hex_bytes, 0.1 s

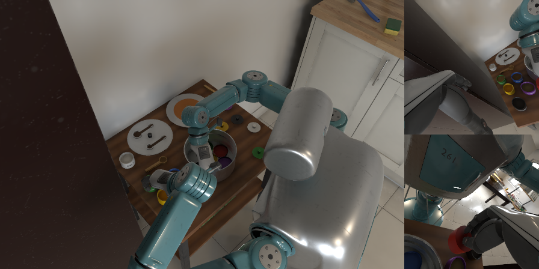R 18 968 568, -1 100 -1, 26 -1 -97, 6, tips 16 36 123, 24 57 125, 7 57 125. L -93 795 403, 0 100 0, 85 0 -53, 96, tips 15 12 123, 21 -106 124, 4 -106 125. Base. Camera 1116, 0 79 61, 100 0 0

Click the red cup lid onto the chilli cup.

8AD70D7D780A805789FFF800800800800800800800800800800800800800800800000800800800800800800800800800800800800
